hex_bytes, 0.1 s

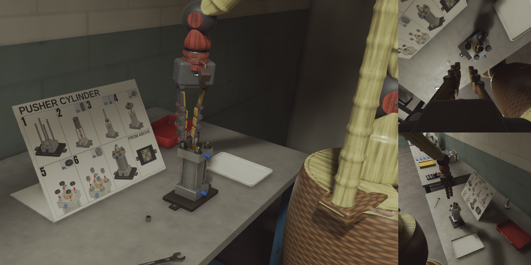R 9 410 1042, -1 100 -1, 94 2 33, 22. Base. Camera 641, 3 37 93, 100 -9 0

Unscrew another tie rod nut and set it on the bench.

82B86988D80481181ED47800800800
